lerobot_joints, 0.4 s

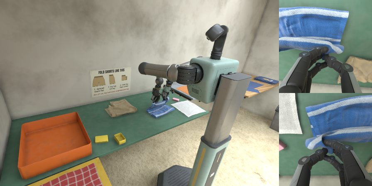R joints 87 23 -111 90 -63 -10 60, 564 -106 122, 15 2 -99, -11 99 0, 0, tips 0 -2 141, 23 4 144, 0 16 148, -23 -3 142. L joints 84 16 -107 89 -70 -13 78, 542 59 123, 14 3 -99, -10 99 1, 0, tips 0 3 142, 23 -2 144, 0 -15 147, -23 2 141. Torso joints 855. Base. Camera -508 956 830, 75 -51 -42, -53 -84 7
{"right_j1.pos": 87.1, "right_j2.pos": 23.1, "right_j3.pos": -111.5, "right_j4.pos": 90.0, "right_j5.pos": -62.9, "right_j6.pos": -10.1, "right_j7.pos": 59.9, "right_grip.pos": 0, "right_thumb_x.pos": 0.0, "right_thumb_y.pos": -1.8, "right_thumb_z.pos": 141.5, "right_index_x.pos": 23.0, "right_index_y.pos": 3.7, "right_index_z.pos": 143.9, "right_middle_x.pos": 0.0, "right_middle_y.pos": 16.4, "right_middle_z.pos": 147.8, "right_ring_x.pos": -23.0, "right_ring_y.pos": -2.8, "right_ring_z.pos": 141.5, "left_j1.pos": 84.1, "left_j2.pos": 16.0, "left_j3.pos": -106.9, "left_j4.pos": 88.6, "left_j5.pos": -70.4, "left_j6.pos": -13.5, "left_j7.pos": 78.3, "left_grip.pos": 0, "left_thumb_x.pos": 0.0, "left_thumb_y.pos": 3.0, "left_thumb_z.pos": 141.7, "left_index_x.pos": 23.0, "left_index_y.pos": -1.6, "left_index_z.pos": 143.6, "left_middle_x.pos": 0.0, "left_middle_y.pos": -14.6, "left_middle_z.pos": 147.4, "left_ring_x.pos": -23.0, "left_ring_y.pos": 2.1, "left_ring_z.pos": 141.4, "t1.pos": 854.6, "forward.pos": 0.0, "left.pos": 0.0, "turn_left.pos": 0.0}

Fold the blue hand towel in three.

{"right_j1.pos": 86.4, "right_j2.pos": 25.5, "right_j3.pos": -112.1, "right_j4.pos": 95.8, "right_j5.pos": -61.1, "right_j6.pos": -15.8, "right_j7.pos": 61.8, "right_grip.pos": 0, "right_thumb_x.pos": 0.0, "right_thumb_y.pos": 13.2, "right_thumb_z.pos": 132.3, "right_index_x.pos": 23.0, "right_index_y.pos": -2.1, "right_index_z.pos": 141.0, "right_middle_x.pos": 0.0, "right_middle_y.pos": -2.3, "right_middle_z.pos": 141.4, "right_ring_x.pos": -23.0, "right_ring_y.pos": -3.0, "right_ring_z.pos": 141.6, "left_j1.pos": 83.3, "left_j2.pos": 17.3, "left_j3.pos": -107.6, "left_j4.pos": 94.1, "left_j5.pos": -69.4, "left_j6.pos": -19.1, "left_j7.pos": 82.1, "left_grip.pos": 0, "left_thumb_x.pos": 0.0, "left_thumb_y.pos": -11.6, "left_thumb_z.pos": 133.2, "left_index_x.pos": 23.0, "left_index_y.pos": 4.0, "left_index_z.pos": 140.8, "left_middle_x.pos": 0.0, "left_middle_y.pos": 4.3, "left_middle_z.pos": 140.4, "left_ring_x.pos": -23.0, "left_ring_y.pos": 2.2, "left_ring_z.pos": 141.5, "t1.pos": 854.6, "forward.pos": -0.2, "left.pos": 0.0, "turn_left.pos": 0.0}
